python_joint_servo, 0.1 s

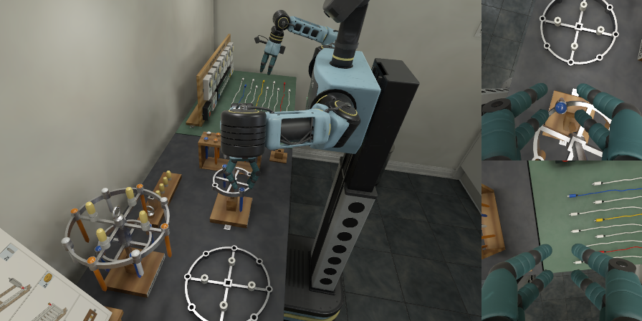R joints 96 117 -76 132 -83 96 -68, 302 -441 351, 20 -2 -98, -10 -100 0, 22, tips 18 -19 131, 19 19 131, -19 19 131, -19 -19 131. L joints 107 44 -120 133 -88 92 100, 301 213 215, -11 39 -91, 97 25 -1, 33, tips 19 25 131, 19 -24 131, -19 -24 131, -19 24 131. Torso joints 753. Base. Camera 215 909 854, 11 -78 -61, -98 -17 4
right.servo_j([1.681, 2.039, -1.326, 2.309, -1.448, 1.671, -1.194])
right.gripper.move(0.022)
right.move_thumb(0.018, -0.019, 0.131)
right.move_index(0.019, 0.019, 0.131)
right.move_middle(-0.019, 0.019, 0.131)
right.move_ring(-0.019, -0.019, 0.131)
left.servo_j([1.871, 0.761, -2.100, 2.327, -1.541, 1.601, 1.752])
left.gripper.move(0.033)
left.move_thumb(0.019, 0.025, 0.131)
left.move_index(0.019, -0.024, 0.131)
left.move_middle(-0.019, -0.024, 0.131)
left.move_ring(-0.019, 0.024, 0.131)
torso.move(0.753)
base.move(0.000, 0.000, 0.000)

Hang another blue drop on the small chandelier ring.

right.servo_j([1.680, 2.038, -1.326, 2.308, -1.449, 1.671, -1.195])
left.servo_j([1.963, 0.682, -1.959, 2.287, -1.391, 1.695, 1.624])
left.move_index(0.019, -0.025, 0.131)
left.move_middle(-0.019, -0.025, 0.131)
left.move_ring(-0.019, 0.025, 0.131)
